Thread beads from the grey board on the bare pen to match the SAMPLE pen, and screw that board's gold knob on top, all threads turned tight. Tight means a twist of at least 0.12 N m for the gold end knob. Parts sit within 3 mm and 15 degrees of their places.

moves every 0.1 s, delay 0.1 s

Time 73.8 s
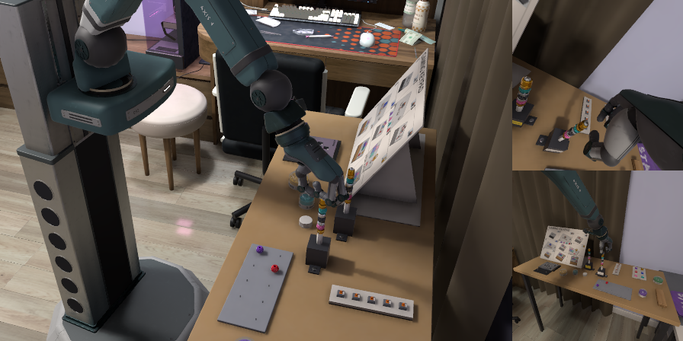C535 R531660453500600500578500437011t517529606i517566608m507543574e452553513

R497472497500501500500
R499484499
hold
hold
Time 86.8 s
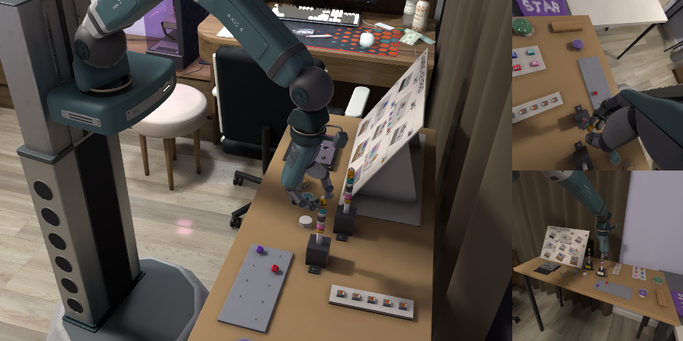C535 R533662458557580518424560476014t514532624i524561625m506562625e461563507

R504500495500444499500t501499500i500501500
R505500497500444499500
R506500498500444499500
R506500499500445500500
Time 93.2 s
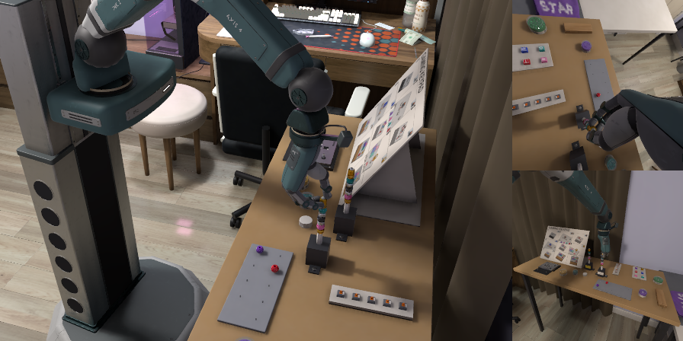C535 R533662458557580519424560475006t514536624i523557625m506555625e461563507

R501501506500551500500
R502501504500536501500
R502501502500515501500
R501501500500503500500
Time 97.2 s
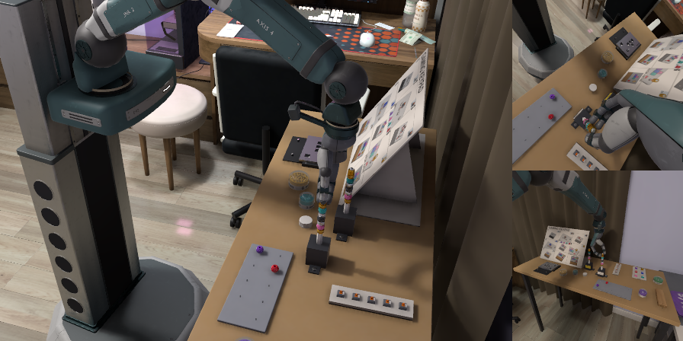C535 R534663459486580441519560577017t515531624i524563625m507562625e470570510

R493501499500445500500
R494500498500444501500
R496500497500457501500
R498500498500480500500
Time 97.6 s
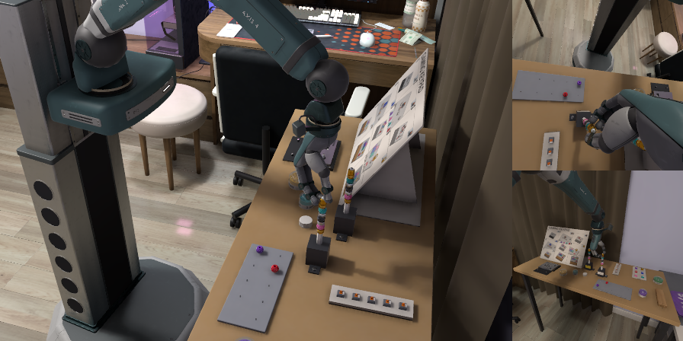C535 R533663459538580453450560562017t515531624i524563625m507562625e465564511

R500500500500495500500
hold
hold
Rt500504500i500497500m500496500
hold
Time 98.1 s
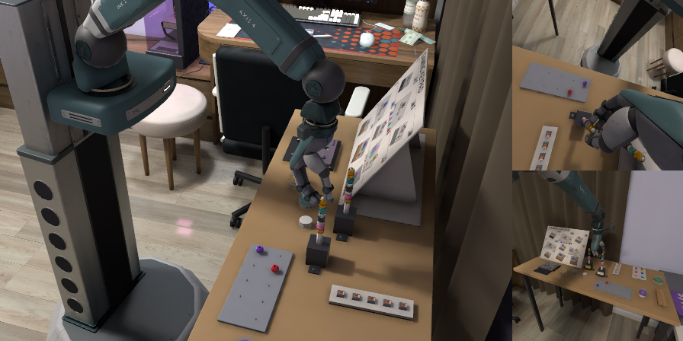C535 R533663459542580457444560557017t515531624i524563625m507562625e464563511

R499500500t500504500m500496500
Rt500499500i500497500m500501500
Ri500497501m500501500
Ri500497501
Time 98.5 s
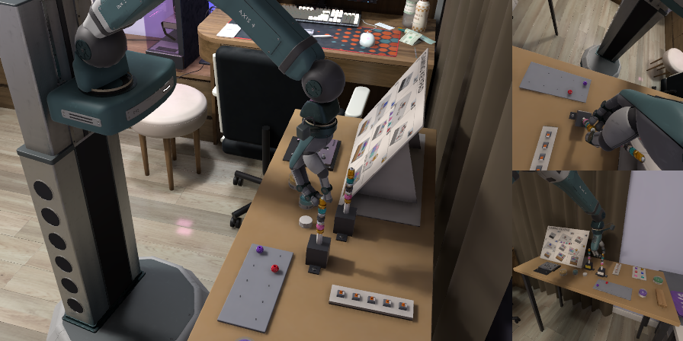C535 R533663459542580457444560557012t515533625i524560625m507559625e464563511

Rt501503500i500501500m500499500
R501500500500504500500t501509498i500499499m500497499
R503500501500522500500t501510497m500496498
R505501502500541500500i499496499m500496499
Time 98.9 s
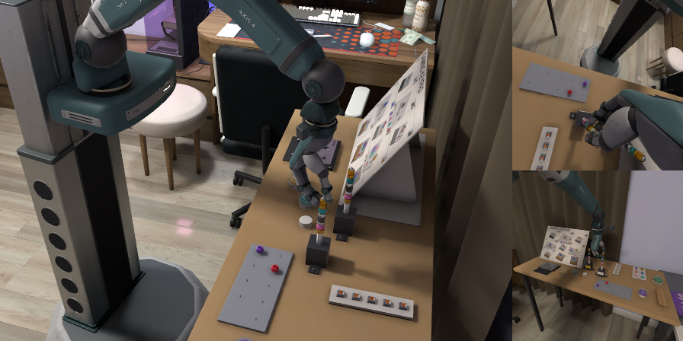C535 R533663459541580456445560558011t515533624i524559625m507559625e464563511

R506501502500550500500t501509498i499494498m500496499
R506501501500551500500t502510497i498493498
R506501500500551500500t502512496i498493497m499496498
R506501499500552500500t502514495i498492497m499496498
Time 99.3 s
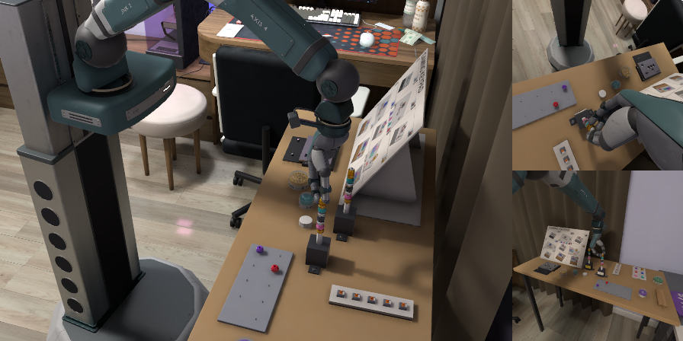C535 R534663459510580441487560579008t514535624i524559625m507557624e468567511

R506501497500552500500t503516495m500496498
R505501496500552500500t504516494i498492497
R504501495500552500500m500495498
R503501494500552500500i498491497
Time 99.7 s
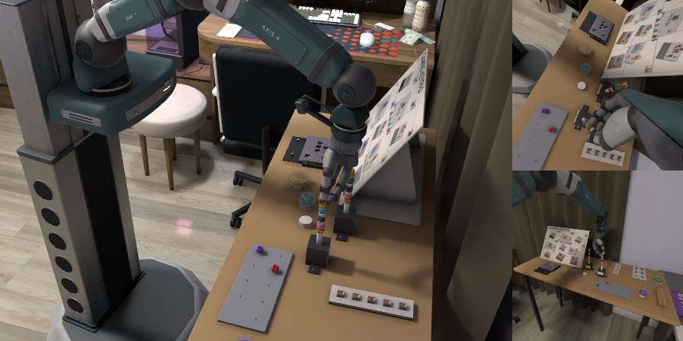C535 R535663459460580455553560560006t514536624i524558625m506556624e472575508

R502501493499552499500
R501501493499551499500
R499501493500551500500
R498501493500552500500
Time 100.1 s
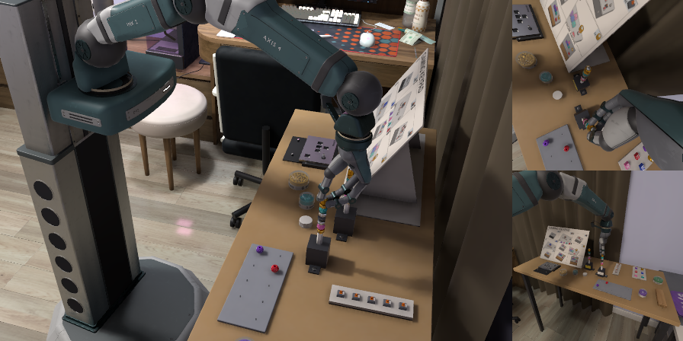C535 R535663458440580496580560505006t514536623i524558625m506556624e473580504

R497501494500552500500
R496501494500552500500
R495501495500552500500
R494501496500552500500
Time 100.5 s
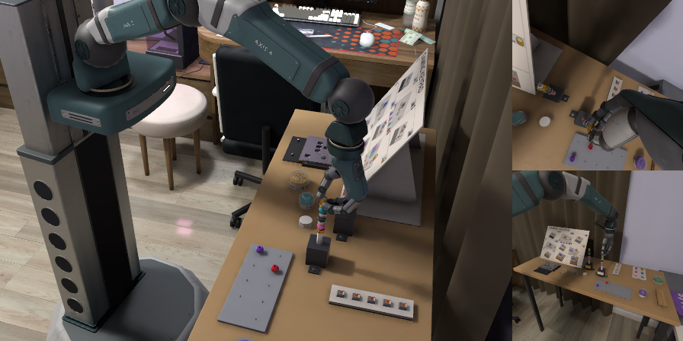C535 R535663457455580540560560447006t513536623i524558625m506556624e471579501

R493501498500552500500
R493501499500552500500
R493501500501552500500
R494501501501551501500
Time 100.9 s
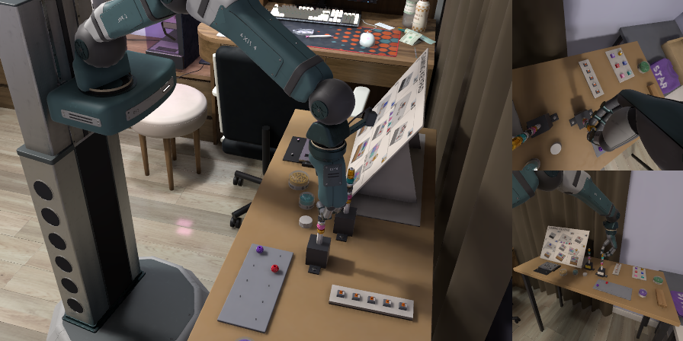C535 R534663457497580560505560420006t513536623i524558625m506556624e466572501

R494501502501551501500
R495501504500552500500
R496501505500552500500t505516494i498491496m500496498
R497501505501551501500
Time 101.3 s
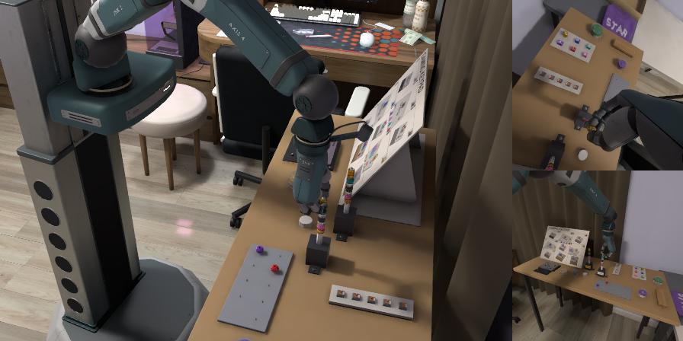C535 R533663457540580545447560440006t513536623i524558625m506556624e462566505

R498501506501551501500
R499500506500552500500
R500501506500552500500
R502501506500548500500
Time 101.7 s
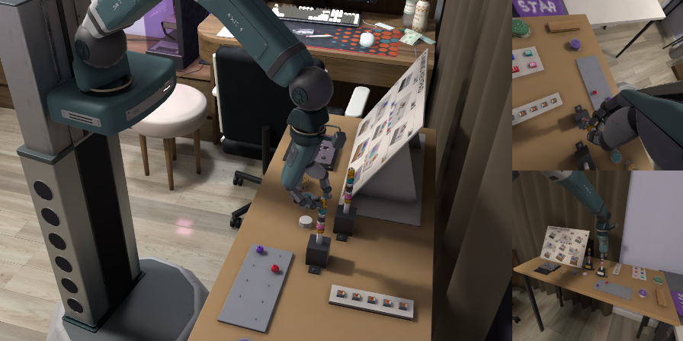C535 R533663458560580504420560495006t514536623i524558625m506556624e461562509

R502501504500530500500
R501501501500511500500
hold
Rt506516495
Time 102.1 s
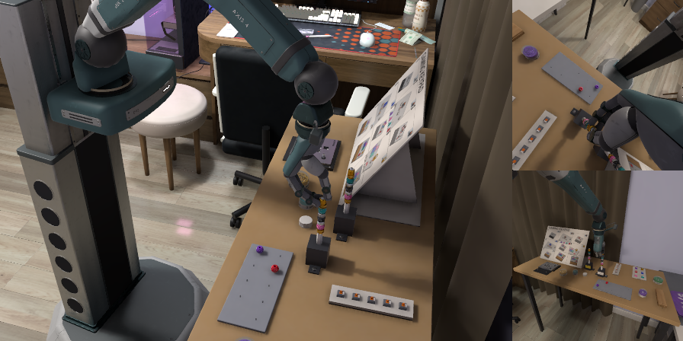C535 R533663459555580476427560531006t514536623i524558625m506556624e462562510

Rt504512497i499493498m500497499
Rt501504499i500498499m500499499
Rt500499500i500501500m500501500
Rt500497500i500503500m500503500
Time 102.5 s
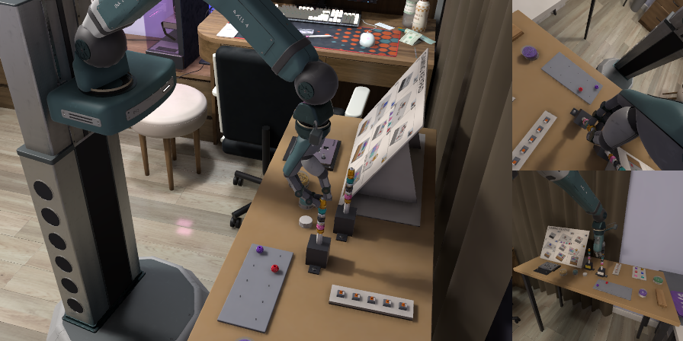C535 R533663459555580476427560531006t514536624i524558625m506556624e462562510

hold
hold
R500500499500496500500m500503501
R499499497500476500500
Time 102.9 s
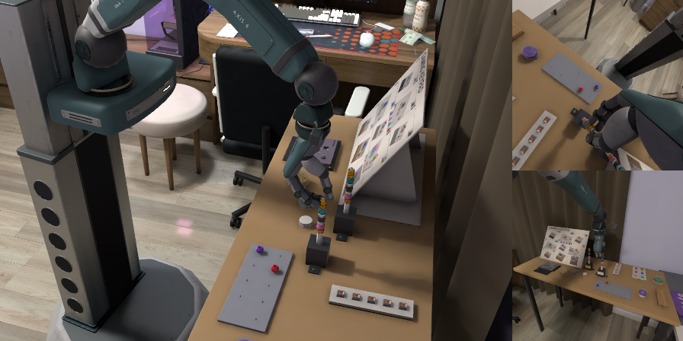C535 R533663459556580476427560531012t514532624i524561625m506558624e462562510

R499499494500456500500
R500500493500447500500m500502500
R501500493500445500500t501499500i500501500
R503500494500444500500
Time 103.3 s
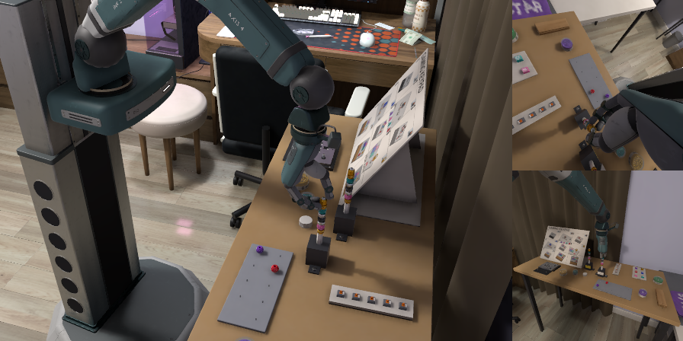C535 R533663458559580509421560488013t514533624i524561625m506560624e461563508

R503500495500444500500
R505500496500445500500m500501501
R506500497500445500500i500501501
R506500498500445499500m500501501
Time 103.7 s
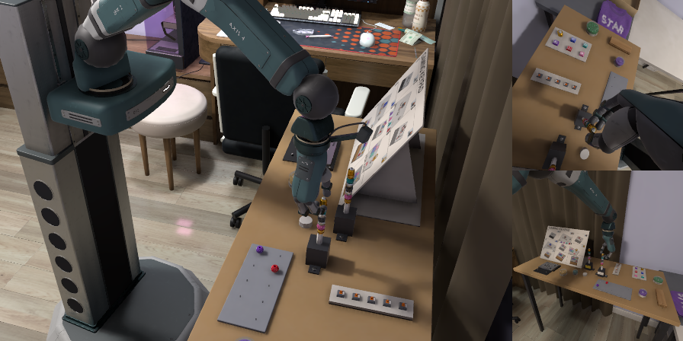C535 R533663457532580551456560433015t514532624i524562625m506561624e463567504

R506500499500445499500t501499500m500501500
R506500501500444499500
R506500502500444500500
R506500503500445500500
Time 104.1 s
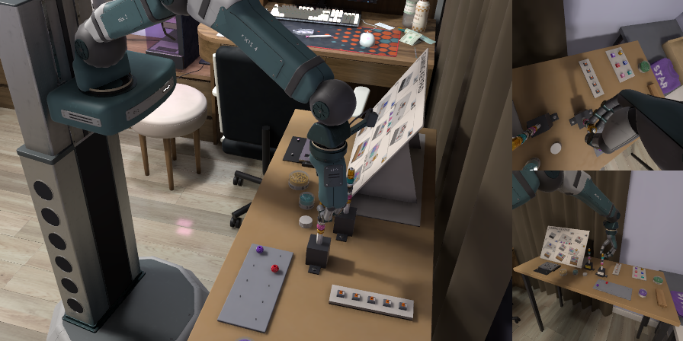C535 R534663457484580558521560423017t515531624i524563626m506563625e467575501

R505500504500445500500
R503500505500445500500
R502500506500445500500
R501500507500444500500
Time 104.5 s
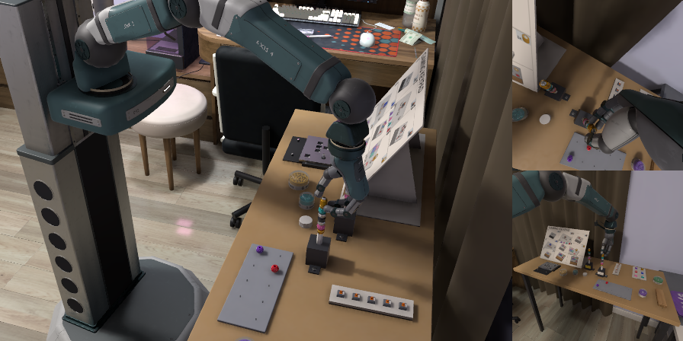C535 R535663458446580527571560464017t515531624i524563626m506563625e472580501

R500500507500444500500
R499500506500445500500
R497500505500445500500
R496500505500445500500
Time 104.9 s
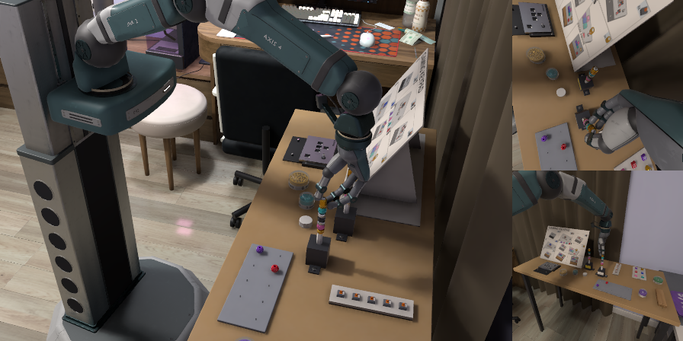C535 R535663459442580484577560522017t515531624i524563626m506563625e473578505

R495499505500445500500
R494500504500445500500
R494500502500445501500
R494500500500444501500
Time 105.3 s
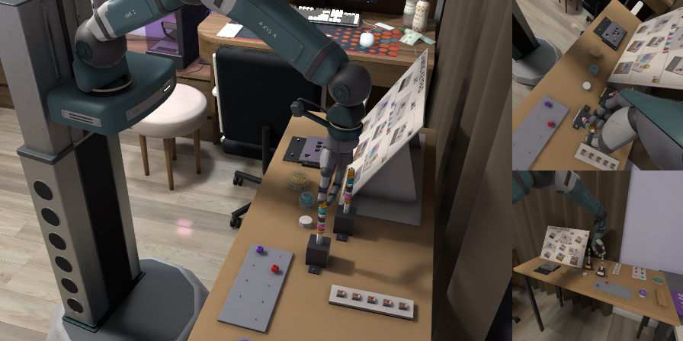C535 R534663459480580443528560575017t515531624i524563626m506563625e470571509

R494500499500444500500
R494500498500445500500
R494500497500449501500
R497500498500468501500
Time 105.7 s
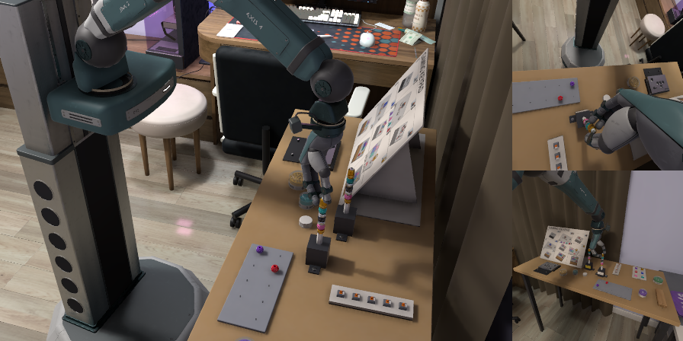C535 R534663459523580444470561574017t515531624i524563626m506563625e466564511

R500499499500489500500
hold
hold
R499501500t500504500i500494499m500495500
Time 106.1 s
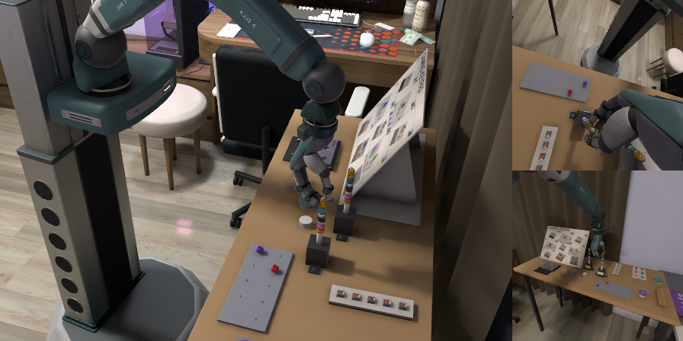C535 R533663459542580457444560557017t515531624i524563626m506563625e464563511

R499501499
Ri500494500
Rt500499500i499500500m501500500
Rt500507498i499498499m500498499
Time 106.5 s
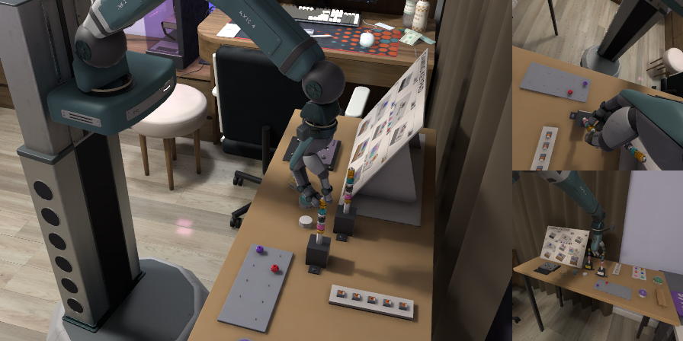C535 R533663459542580457444560557011t515532624i524558626m506559625e464563511

Rt501514495i498495497m500495497
Rt502518494i498492497m499492496
R500500500500503500500
R502500502500522500500t501516495i499491497m500495498
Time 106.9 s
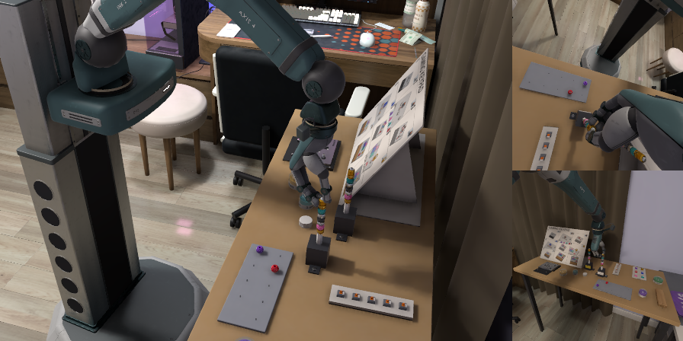C535 R533663459542580457445560558008t516535623i523559625m506556623e464563511

R505500503500541500500m500496499
R507501503500550500500
R507501501500551500500
R506501499500552500500
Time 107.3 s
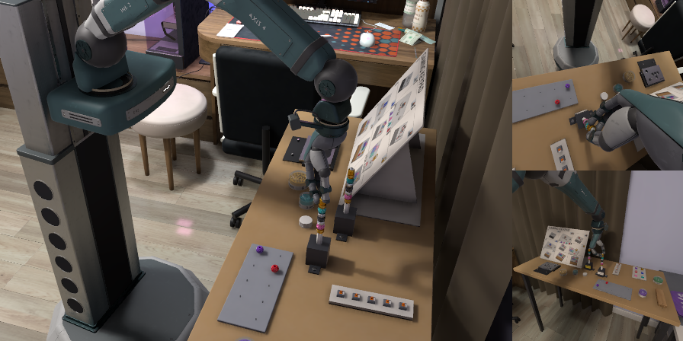C535 R534663459509580441487560579007t514535624i525557625m506556624e467566511

R506501498500552500500t503516494i498491497m500494498
R506501497500551500500
R505501496499551499500
R504501495499552499500
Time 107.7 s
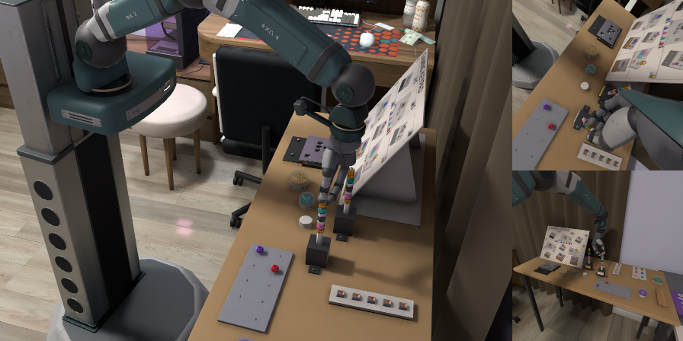C535 R535663459465580451546560565006t514535624i525557625m506556624e472573508

R502501494500552500500
R502501494500552500500
R501501494500552500500
R499501493500552500500t504517494i497492497
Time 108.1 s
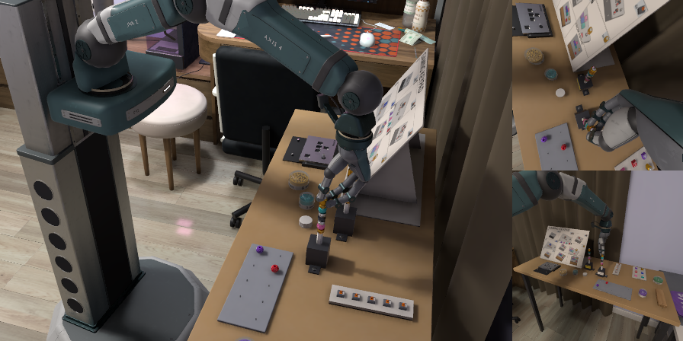C535 R535663458441580490579560513006t514535624i525556625m506556624e473579505

R498501493500552500500
R497501494500551500500
R495501495500551500500
R495501496500552500500
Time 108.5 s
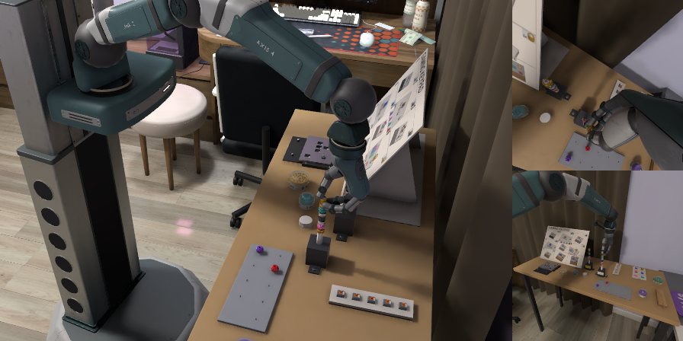C535 R535663457451580535565560454006t514535624i525557625m506556624e472580501

R494501497500552500500
R493501498500552500500
R493501499500552500500
R494501500500552500500
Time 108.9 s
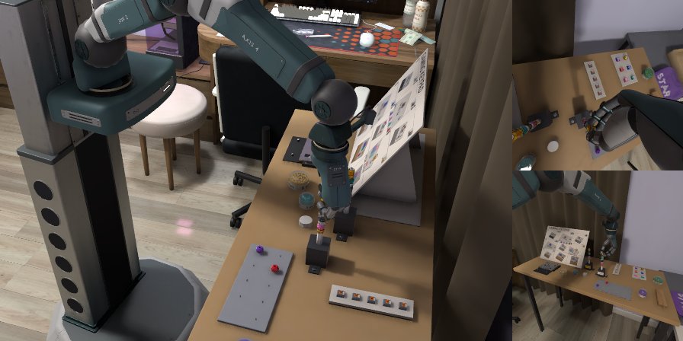C535 R534663457491580559513560421006t514535624i525557625m506556624e467574501

R494501501501552501500
R494501503501551501500
R495501504500551500500t505517494i497491497m500495498
R496501505500552500500
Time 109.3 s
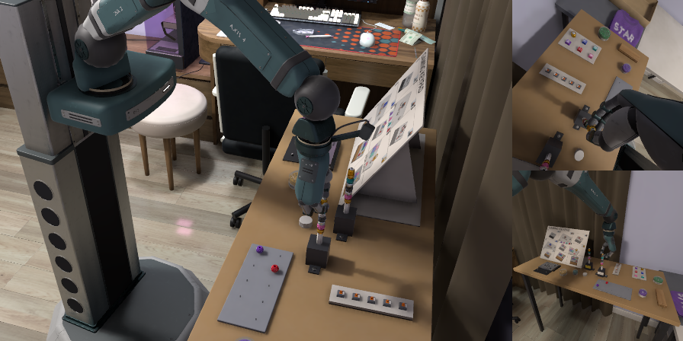C535 R533663457535580549454560435006t515535624i525557625m506556624e463567503

R497501505501552501500
R498501506501552501500
R500501506500551500500
R501501506500551500500
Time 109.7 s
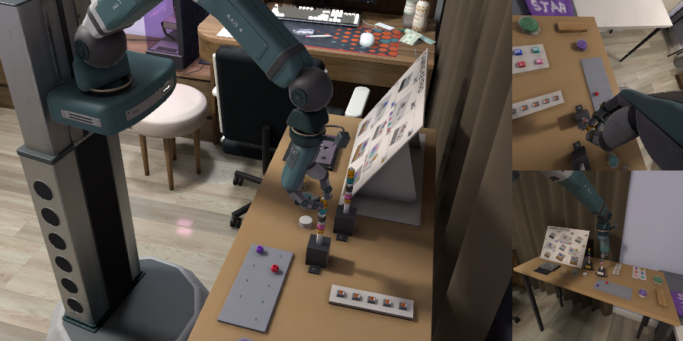C535 R533663458559580510421560487006t515535624i524557625m506556625e461563508

R502501506500548500500
R502501503500530500500
R501501501500511500500
hold
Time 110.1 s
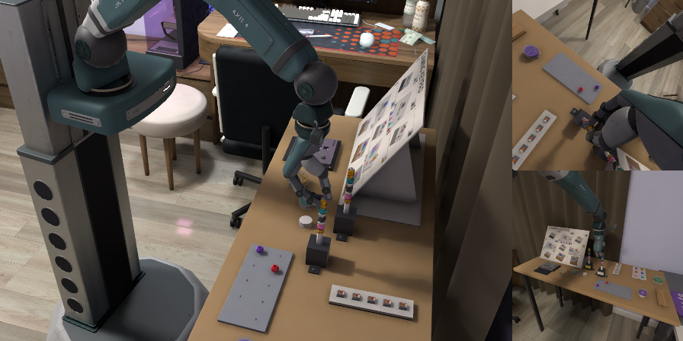C535 R533663459556580476426560531006t515535624i524557625m506556625e462562510

hold
R501501499m499496498
Rt502508497i499496498m500498499
Rt500499500i500501500m500501500
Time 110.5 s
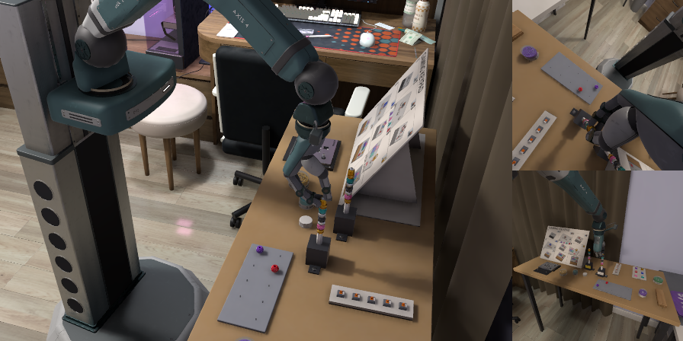C535 R533663459555580476427560532006t515535624i524557625m506556625e462562510

Rt500497500i500502500m501503500
Rt500496500i500504500m500505500
hold
Rt500499500m500504501
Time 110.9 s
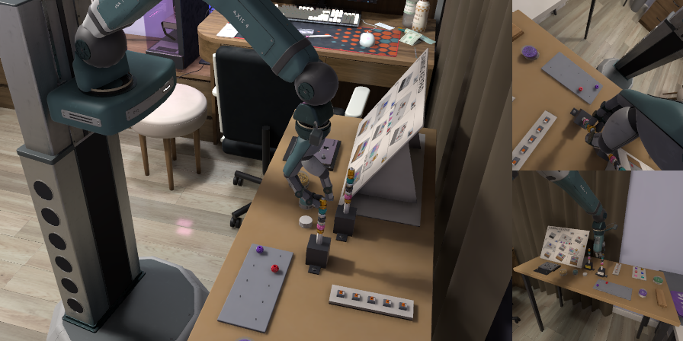C535 R533663459555580476427560531012t514531624i524559625m506557623e462562510

R500500498500485500500i500502500m500504501
R499499495500463500500i500502500
R499499493500449500500
R500500493500445500500t501500500
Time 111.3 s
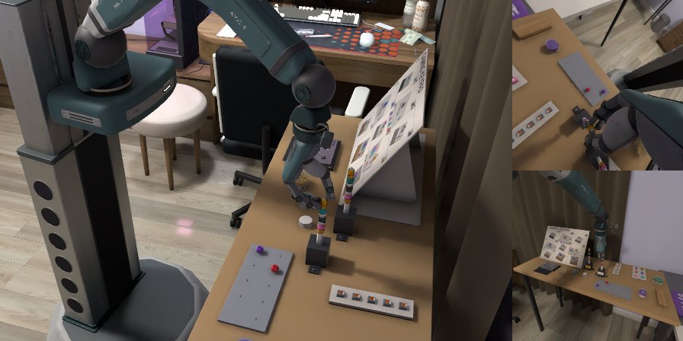C535 R533663458560580492421560511016t515531624i524562625m506562625e462562509

R502500494500444500500
R503500495500444500500
R504500495500445500500
R506500496500445499500
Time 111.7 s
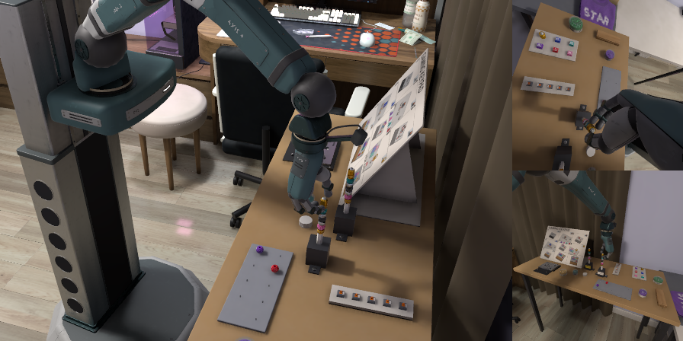C535 R533663457541580544445560442017t515531624i524563625m506562625e462565505

R506500498500445499500
R506500499500445500500
R506500500500444500500
R506500501500444499500
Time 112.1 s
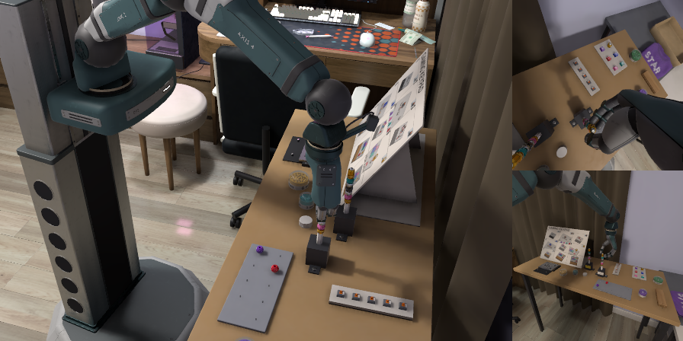C535 R534663457502580560497560420017t515531624i524563625m506562625e466572501

R506500503500445499500
R505500504500445500500
R504500505500445500500
R503500506500445500500
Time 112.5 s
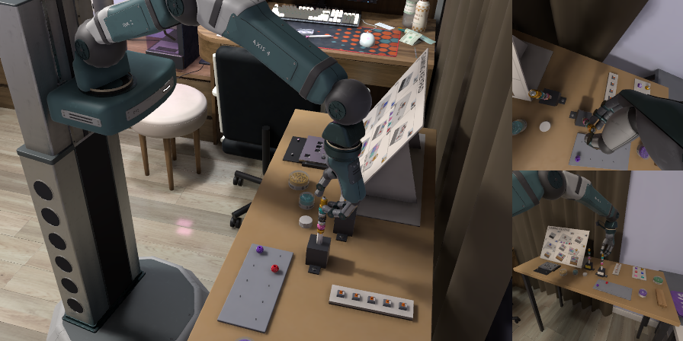C535 R535663458452580537563560452017t515531624i524563625m506562625e470579501

R502500507500445500500
R500500506500445500500
R499500506500444500500
R498500506500444500500
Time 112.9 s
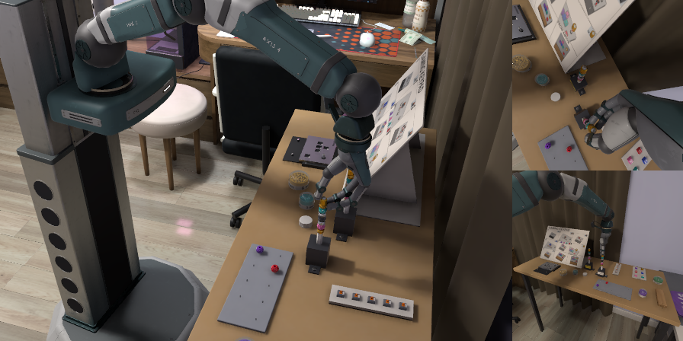C535 R535663458441580489579560515017t515531624i524563625m506562625e473580504

R497500506500445500500
R495500505500445500500
R494500503500445501500
R494499502500445501500
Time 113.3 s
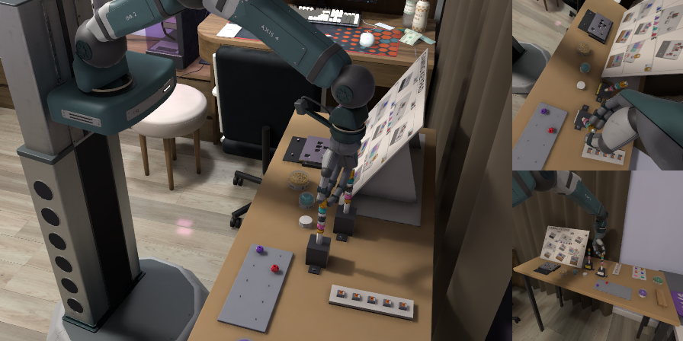C535 R534663459469580448541560568017t515531624i524563625m506562625e472573508

R494500501500445500500
R493500500500445500500
R493500498500444501500
R494500497500445501500
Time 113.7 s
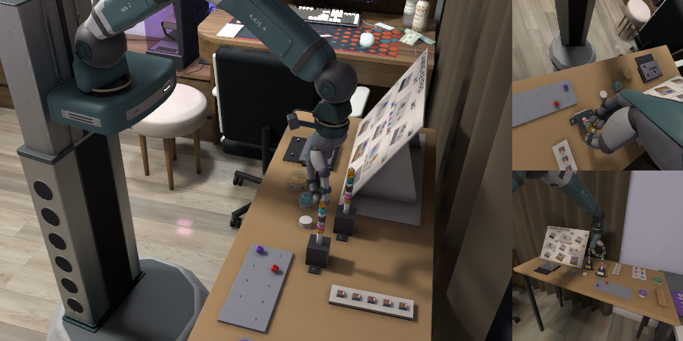C535 R533663459518580442477560576017t515531624i524563625m506562625e467566511

R496500497500460500500
R499500499500482500500
hold
hold
